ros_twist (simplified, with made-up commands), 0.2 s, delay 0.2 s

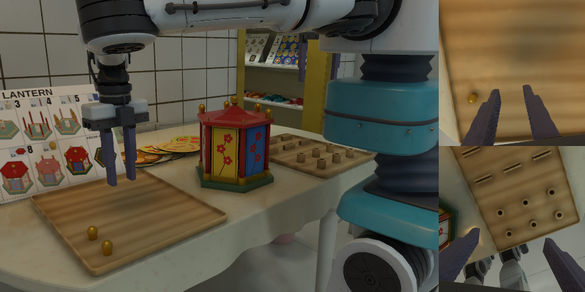R 368 -289 288, 0 0 -100, -56 -83 0, 100. L 447 385 109, 0 0 -100, 0 -100 0, 36. Base. Camera -203 745 391, 67 -69 -28, -71 -70 1

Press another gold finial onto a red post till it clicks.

right_twist: {linear: {x: 0.000, y: 0.000, z: 0.000}, angular: {x: 0.00, y: 0.00, z: 0.00}}
right_gripper: {position: 0.100}
left_twist: {linear: {x: -0.051, y: 0.156, z: -0.081}, angular: {x: 0.00, y: 0.00, z: 0.00}}
left_gripper: {position: 0.036}
cmd_vel: {linear: {x: 0.000, y: 0.000}, angular: {z: 0.00}}
